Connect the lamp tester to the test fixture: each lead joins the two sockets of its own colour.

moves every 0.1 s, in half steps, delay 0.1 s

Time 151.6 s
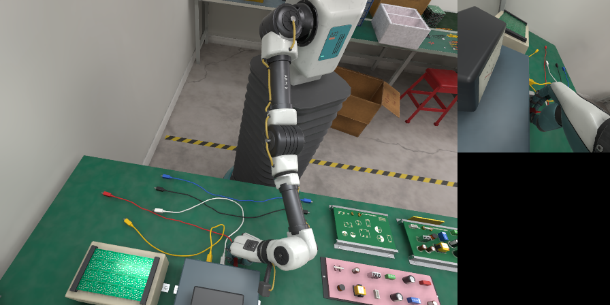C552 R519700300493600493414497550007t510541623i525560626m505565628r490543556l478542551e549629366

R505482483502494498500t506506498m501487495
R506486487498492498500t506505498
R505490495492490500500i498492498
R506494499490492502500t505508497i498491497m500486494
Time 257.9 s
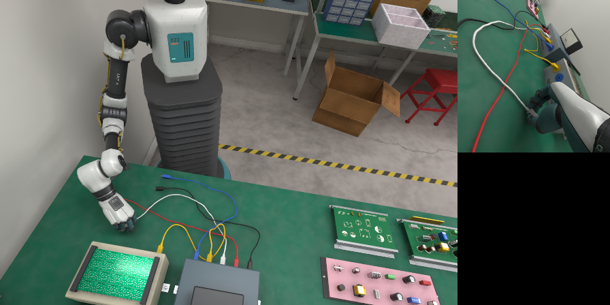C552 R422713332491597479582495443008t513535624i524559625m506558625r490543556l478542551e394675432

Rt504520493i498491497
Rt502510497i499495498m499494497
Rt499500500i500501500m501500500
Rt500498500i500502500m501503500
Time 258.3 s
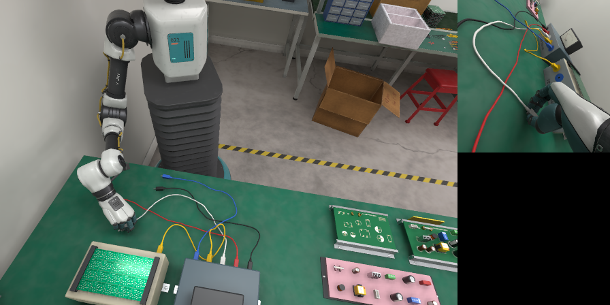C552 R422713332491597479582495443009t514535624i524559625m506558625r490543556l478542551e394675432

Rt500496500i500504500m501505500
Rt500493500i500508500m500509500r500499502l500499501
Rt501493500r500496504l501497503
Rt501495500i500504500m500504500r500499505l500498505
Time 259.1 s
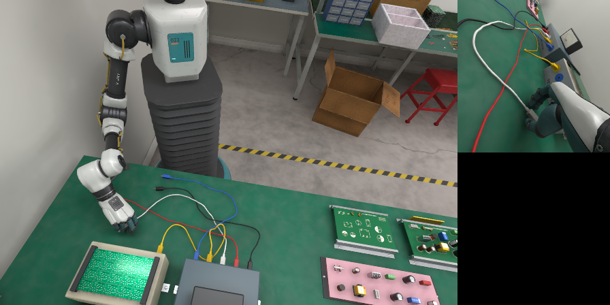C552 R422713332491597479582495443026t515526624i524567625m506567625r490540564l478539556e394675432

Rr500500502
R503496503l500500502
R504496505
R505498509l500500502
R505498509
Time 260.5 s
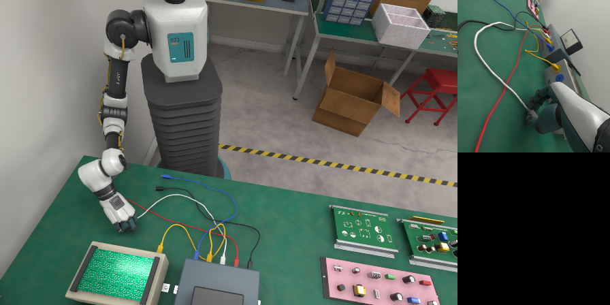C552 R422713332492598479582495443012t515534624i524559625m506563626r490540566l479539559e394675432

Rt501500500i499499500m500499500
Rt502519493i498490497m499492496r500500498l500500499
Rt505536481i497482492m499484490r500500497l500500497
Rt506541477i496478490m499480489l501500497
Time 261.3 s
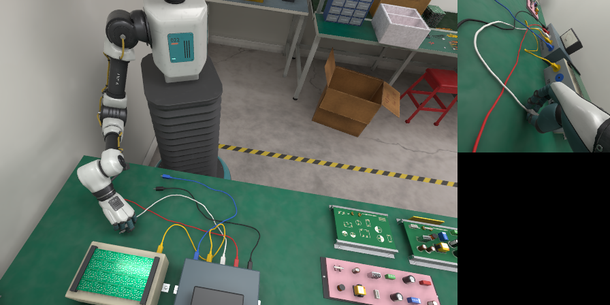C552 R422713332492598480582495444006t515537624i524557625m506560625r490540561l479540555e394675432

R499456498502480499500t502519493i497490497m500490496r500500497l500500498
R499452496502476499500t502516495i499491497m499491497l500500498
R493460492504470499500t502514495i499492497m500492497r500501497l500501498
R489470487504464499500t502512497i499494498m500493498l500501498
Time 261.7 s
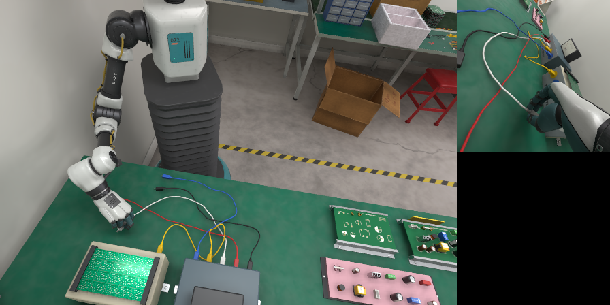C552 R421705331495598480590495457007t514536624i524557625m506560625r491540558l479540553e388671426

R485476486504462499500t502511497m500494498
R486478484504460499500t501509497i499495498m500495498r499501499l500501499
R486478484504462499500t501508498i499496499r499502499
R486478484504462499500t501506498m500496499r499501501l500500501
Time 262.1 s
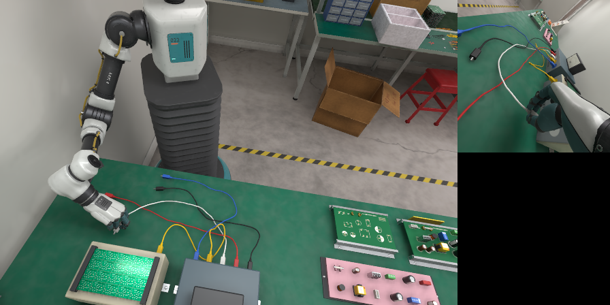C552 R419701328501598482598495482008t515535625i524557625m506560626r490542557l478541551e385665416

R485480482504464499500i500497499m500497499r500500502l500499502
R488484479504468499500r500500503l500499503
R494490477504478499500t500506499r500500502
R499494479502486499500i499497499r500500502l501500502
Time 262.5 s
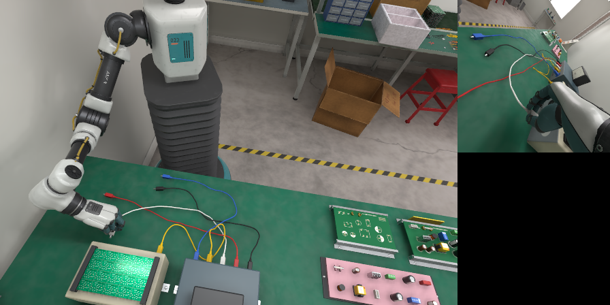C552 R416699324506599485600494503008t515535625i524557626m507560626r490542559l478540554e388660406

R500496487
hold
Rt500506498
Rt500505498r500499501
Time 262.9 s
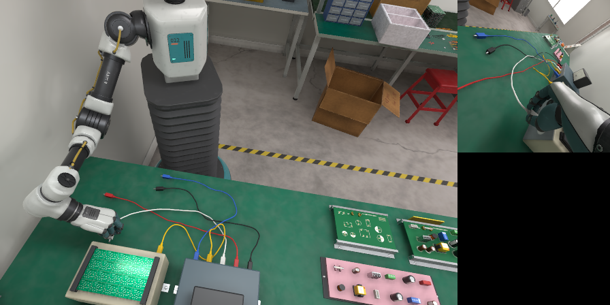C552 R416699322507599486600494506009t515535625i524557626m507560626r490542560l479540555e390658403

Ri500498499m500498499l500499501
R502496499502504499500t500504499r500499502l500499502
R501496496504514501500t500505499
R501496491506520500500t501508498i499496499m499496498
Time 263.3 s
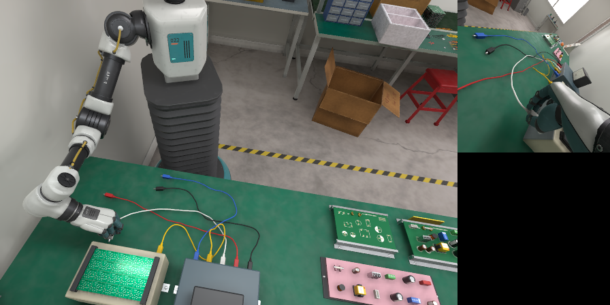C552 R416699321506599487600494502009t515535625i524557625m507560626r490540562l478539556e390658403

R500496489508520499500t501509497r500501498l500501498
R500496487506512498500
R499496485502504499500t501507498
R497498486500496500500t500508498r500500498l501500499
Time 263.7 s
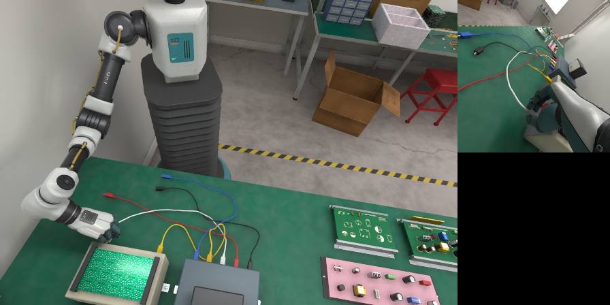C552 R415699319506599490600493493008t515535624i524557626m506560625r490541561l478540555e391657402

R498496488498494501500t500510497i499495498m500495498r500501498l501501498
R497496492498494501500i499494498r500501497
R498494494t500511497m500494498l500501498
Rr500501498l500501498
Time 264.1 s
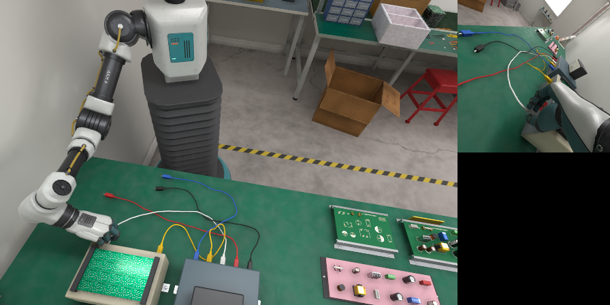C552 R415699318506599490600493496008t517536624i525557626m506560625r490542558l479541553e393655398

Rt500511497i498493498
Rt499509497i498494498r499501498
Rt498506498i498495498m500496498r499500500
R497496492498496501500t498505499i499496499m500496499r500499501l500499501
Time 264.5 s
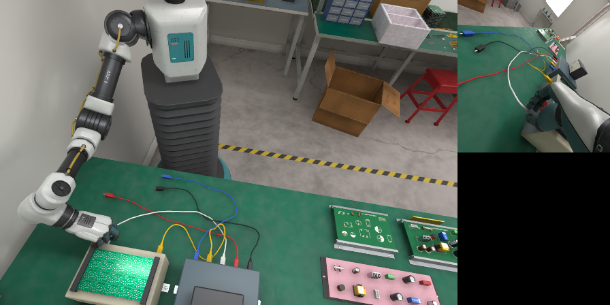C552 R415699317506599490600493496008t517536625i524558626m506560626r490543556l478542551e393655398

R495496487498490501500t498504499m500497499r500499503l500499502
R494496483498488501500t498504499r500499503l501498503
R494496483498488501500t498503499i498495499r500499503l501499503
R493494487496492501500t499502499r500499503l501499503
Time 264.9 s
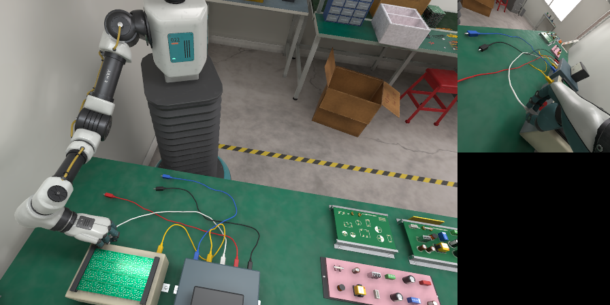C552 R414699316507599491600493504009t516537625i526561627m507562626r490541560l479540554e396651394

R494494489i497493498m500497499r500499503
Rt500501500l500500502
Rr500500502
Rl500500501
R497494491498500501500
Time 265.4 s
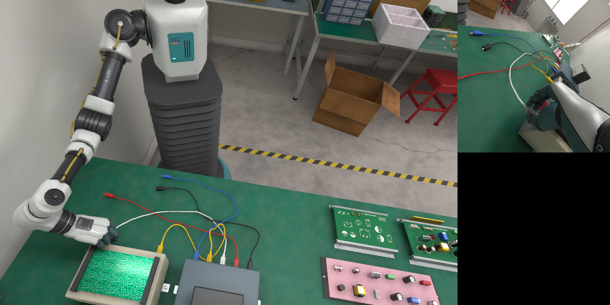C552 R414699316507599491600493506010t516538624i527563628m507563627r490541563l478540557e396651393

R496494489498496501500r500500501l501499501
R493492487496494501500
R493492487496494501500t499500500
R493492487496496501500i497491497
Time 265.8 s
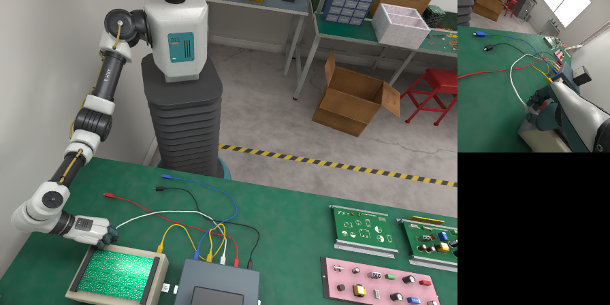C552 R414699315508599491599493510011t516538624i527565628m507563627r490541564l479539558e397649392

Rm499495498
hold
hold
R494494489493500498500
R492494488489500493500t500498500i496490498m500493498r500500502l500500502
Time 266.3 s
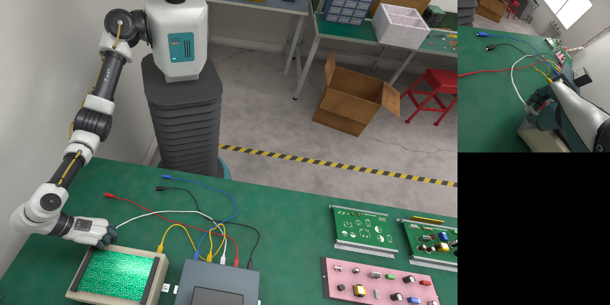C552 R414699315508599491599493512012t515538625i528566627m506564627r490541564l479539558e398648390

R490496489488500491500i495488497m500492498
R489496487488500491500i494486496m500491497
R492496488492500494500i493483495m499489496
Ri493481495m499488496
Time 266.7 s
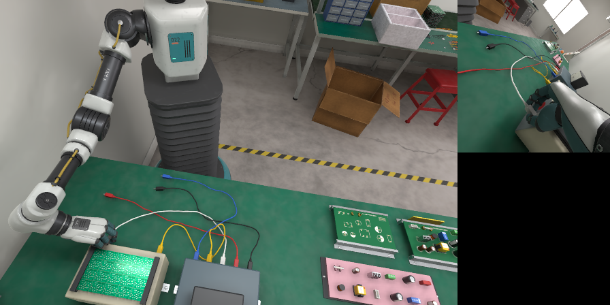C552 R413699314515598486598488515014t515536625i528567628m507563627r490541566l479539560e395648391

Ri494482494m499490496
R493498498i497483494m499491496
Rt498503499i497483494
R492498501
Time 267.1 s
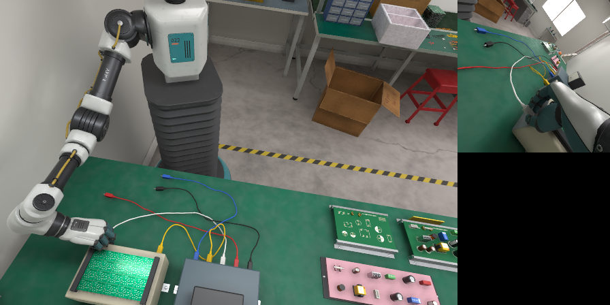C552 R414699313515598485598487515011t516534625i523561626m506558625r490541566l479539560e395647391

R494498502498504501500t498504499i498483494r500499500
R499498503498506501500t498505499
R499496504499508503500i498483493
R499496504t499507498
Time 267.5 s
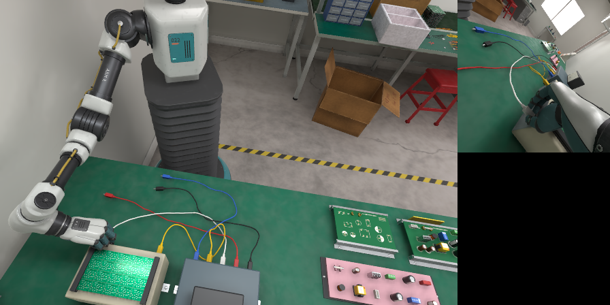C552 R414699313515597484598487512010t515532625i523558626m506556625r490540566l479539560e394649393

Rt499509498m500495498
Rm500496498
R497496503t499511497
Rt500512497m500497498
Rt500507497i499491495m501503499
Rt500500497i500498496m501511499
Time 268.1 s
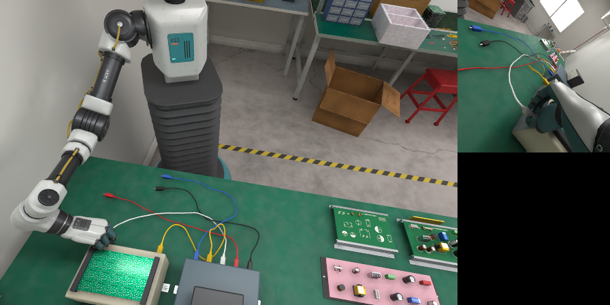C552 R414699313514598484599487510010t515532625i522558625m506556624r490540566l479539560e394650394

Rt500499497i500499496m501513499
Rt500498497i500500496m500510500
Rt500497499i500501498m499505501
Rt500496500i501503500m499501502
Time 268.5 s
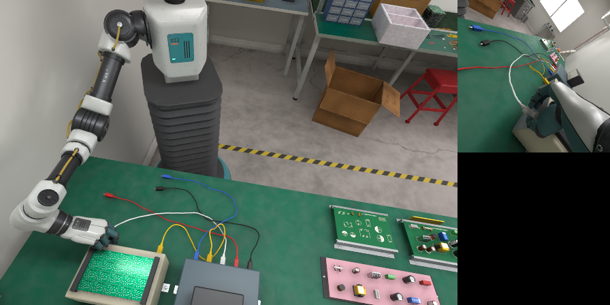C552 R414699313514598483599488510019t515530622i523561622m507568624r490540566l479539560e394650394

Rt500496502i501503501
Rt500497502i501504502
R501494504500502500500i500504502
R501484508500506500500i500504503
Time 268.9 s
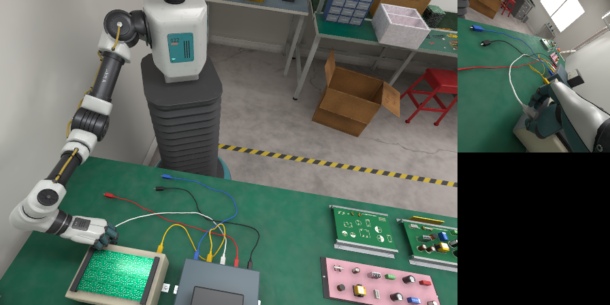C552 R414698313514598484599488510026t515526624i524565624m506569625r490540566l479539560e394650394

R498472513500510500500i500503502
R498464518500520500500
R498464520501528502500
R505474520501536502500
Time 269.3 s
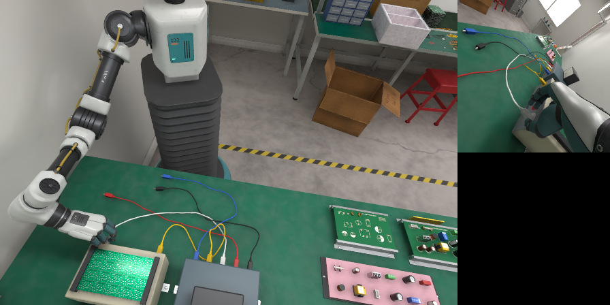C552 R413693316511598482599488498027t514526624i524568626m506569625r490540566l479539560e388654400

R508486516501540502500
R510494516501542502500
R507496514501542502500
R507496514501542502500
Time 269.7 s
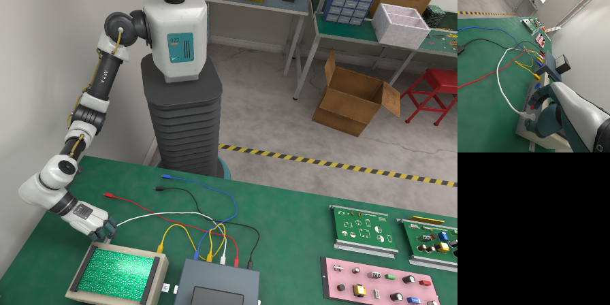C552 R414692318505598481595490471027t514526624i524568626m506569625r490540566l479539560e383660410

R507496514501542502500
R510494516499542503500
R510494516499542503500
R510496516501542502500
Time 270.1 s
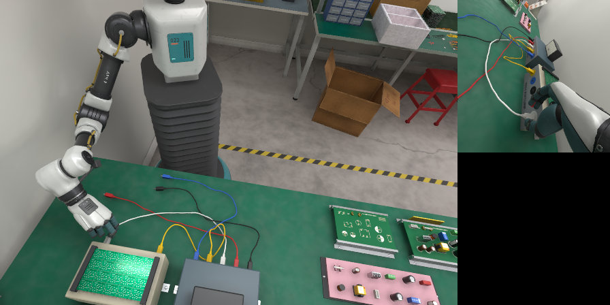C552 R416691321498598480583491446027t514526624i524568626m506568625r490540566l479539560e384665417

R507496514501542502500
R507496513501542502500
R509496514501542502500
R509496514501542504500
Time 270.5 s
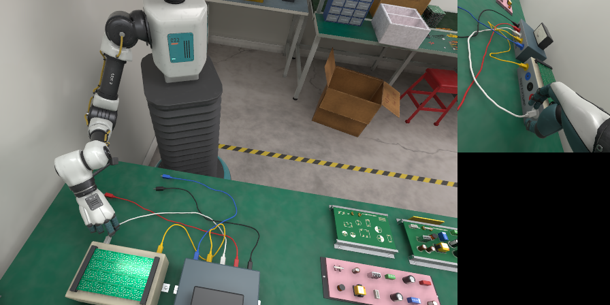C552 R416691323492598483565492424027t514526624i524568626m506568625r490540566l479539560e391671422

R509496514501542504500
R507496514501544504500
R504496518501542502500
R495502534499542503500
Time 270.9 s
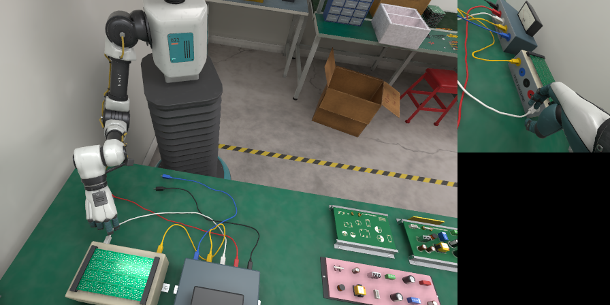C552 R418691326486598487541494409027t514526624i524568626m506568625r490540566l479539560e402675426

R483508553499542504500
R469514575501542504500
R459518589501542504500
R454522599501542504500
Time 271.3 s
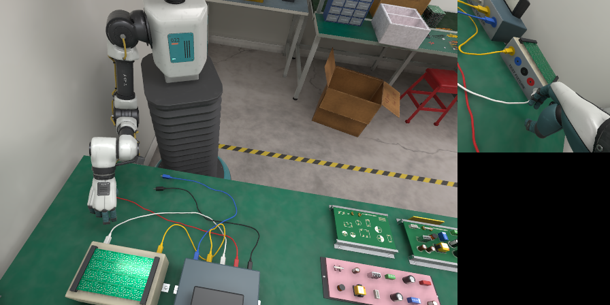C552 R412694339481598492513494401027t515526624i524568626m506568625r490540566l479539560e405679438

R455520596501542502500
R457522596501542502500
R459524589501540504500
R470528566503532503500
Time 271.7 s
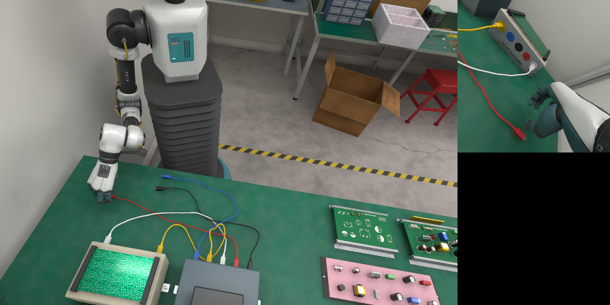C552 R404699358478598497485494401027t514526624i524568626m506568625r490540566l479539560e404681456

R482526540503522501500
R493516515
R499508504501504502500
R502500499
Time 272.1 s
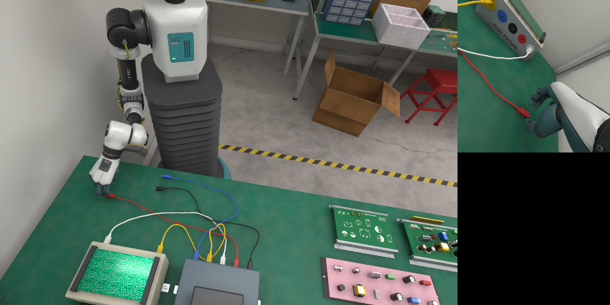C552 R401703363478598501476495403027t515526624i524568626m506568625r490540566l479539560e404681461

hold
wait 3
R504498499
hold
hold
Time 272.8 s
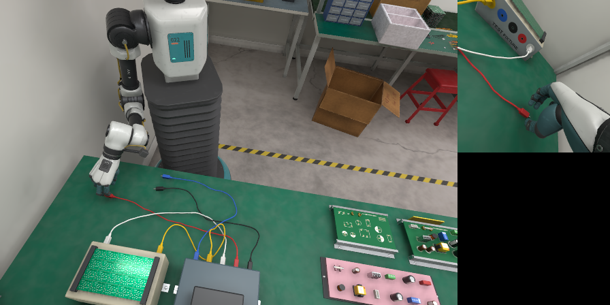C552 R402703363477597501475495403027t515526624i524568626m506568625r490540566l479539560e405681461

hold
R495514493
R492530488500498500500
R489542487
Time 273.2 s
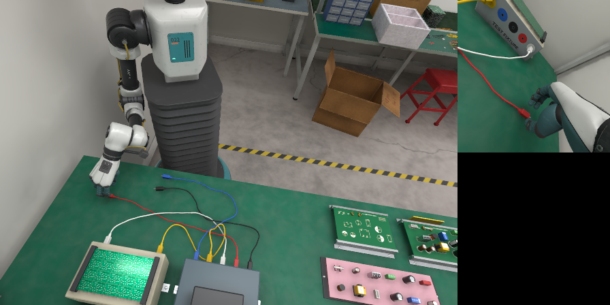C552 R401706362477597501476495403027t515526624i524568626m506568625r490540566l479539560e403680461

R492542490500498500500
R498534494
R501520497
R502508499
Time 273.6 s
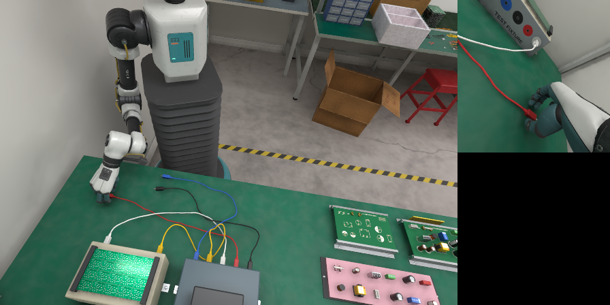C552 R400713360478597501477495403027t515526624i524568626m506568625r490540566l479539560e402680461

hold
hold
Rt501506500i500495500m500494500
R501500504t500511500m500489500
R501500504500502500500i500494500m500494500
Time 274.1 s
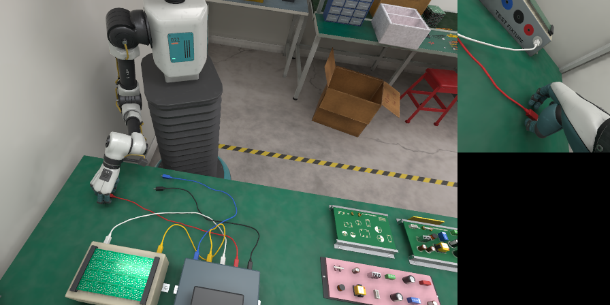C552 R400713360478597500477495403026t515526624i524568626m506568626r490540566l479539560e402680461

Rt500504500i500493499m500494499
Rt500498500i500493499m500499499
Rt501508497i499495498m500494497l500500499
R503500501t503529487i498489495m499486493r500501498l500500498
